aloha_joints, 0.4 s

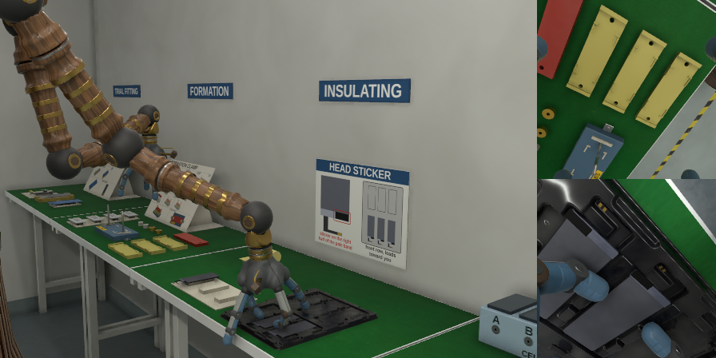R joints -33 36 92 69 -30 -69 -155, 646 -377 8, 13 4 -99, -29 96 0, 52, tips 0 -36 163, 128 0 172, 0 36 163, -122 0 174. L joints -38 10 75 112 -10 -115 49, 478 470 222, 0 0 -100, 0 -100 0, 195, tips 0 110 179, 110 0 179, 0 -110 179, -110 0 179. Torso joints 633. Camera 168 -1693 591, 34 93 -15, 94 -34 0
[-0.665, 0.169, 1.303, 1.961, -0.179, -1.999, 0.860, 1.00, 0.000, 0.110, 0.179, 0.110, 0.000, 0.179, 0.000, -0.110, 0.179, -0.110, 0.000, 0.179, -0.583, 0.620, 1.600, 1.210, -0.520, -1.199, -2.703, 0.27, 0.000, -0.036, 0.163, 0.128, 0.000, 0.172, 0.000, 0.036, 0.163, -0.122, 0.000, 0.174, 0.633]

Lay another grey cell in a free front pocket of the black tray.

[-0.664, 0.170, 1.303, 1.960, -0.180, -1.998, 0.860, 1.00, 0.000, 0.110, 0.179, 0.110, 0.000, 0.179, 0.000, -0.110, 0.179, -0.110, 0.000, 0.179, -0.583, 0.626, 1.608, 1.215, -0.523, -1.205, -2.711, 0.30, 0.000, -0.038, 0.165, 0.128, 0.000, 0.173, 0.000, 0.039, 0.166, -0.122, 0.000, 0.174, 0.633]
